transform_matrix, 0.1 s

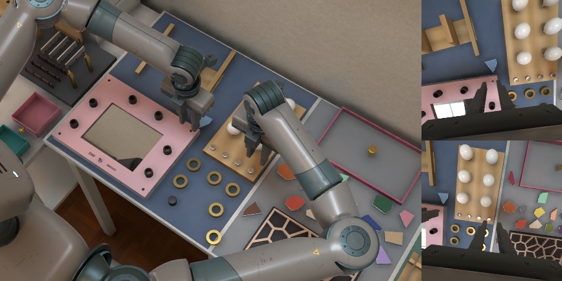R 564 -254 893, 0 0 -100, -7 -100 0, 28. L 580 -45 850, 0 1 -100, -7 -100 -1, 28. Base. Camera -55 -515 2226, 40 25 -88, 51 -86 -2
right matrix: 0.997 -0.075 0.002 0.564 -0.075 -0.997 0.002 -0.254 0.002 -0.003 -1.000 0.893; gripper: 0.028
left matrix: 0.997 -0.074 -0.001 0.580 -0.074 -0.997 0.005 -0.045 -0.002 -0.005 -1.000 0.850; gripper: 0.028
base: 0.000 0.000 0.000

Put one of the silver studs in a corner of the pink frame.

right matrix: 0.997 -0.074 0.002 0.564 -0.074 -0.997 0.003 -0.254 0.002 -0.003 -1.000 0.893
base: -0.007 -0.047 0.001
